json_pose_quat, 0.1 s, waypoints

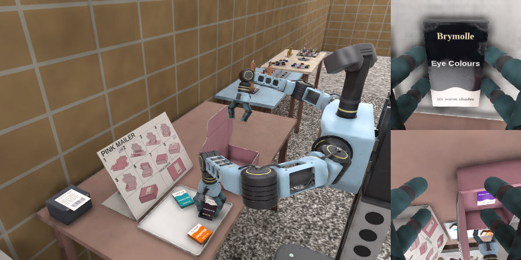R 528 -218 183, 0 40 -92, -99 13 6, 53, tips 19 -35 131, 19 35 131, -19 34 131, -19 -35 131. L 446 288 19, -1 1 -100, 100 9 -1, 51, tips 19 33 131, 19 -34 131, -19 -34 131, -19 33 131. Base. Camera 90 1034 789, 43 -78 -46, -88 -48 -2
{"right": {"position": [0.528, -0.218, 0.183], "rotation": [0.135, -0.640, 0.741, 0.155], "gripper": 0.053, "thumb": [0.019, -0.035, 0.131], "index": [0.019, 0.035, 0.131], "middle": [-0.019, 0.034, 0.131], "ring": [-0.019, -0.035, 0.131]}, "left": {"position": [0.446, 0.288, 0.019], "rotation": [0.004, -0.673, -0.740, 0.000], "gripper": 0.051, "thumb": [0.019, 0.033, 0.131], "index": [0.019, -0.034, 0.131], "middle": [-0.019, -0.034, 0.131], "ring": [-0.019, 0.033, 0.131]}, "base": [0.000, 0.000, 0.000]}

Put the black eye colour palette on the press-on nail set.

{"right": {"position": [0.528, -0.219, 0.183], "thumb": [0.019, -0.034, 0.131], "middle": [-0.019, 0.035, 0.131], "ring": [-0.019, -0.034, 0.131]}, "left": {"position": [0.446, 0.287, 0.033], "rotation": [0.001, -0.672, -0.740, -0.002], "gripper": 0.036, "thumb": [0.019, 0.025, 0.130], "index": [0.019, -0.021, 0.129], "middle": [-0.019, -0.021, 0.128], "ring": [-0.019, 0.021, 0.128]}, "base": [0.000, 0.001, -0.001]}
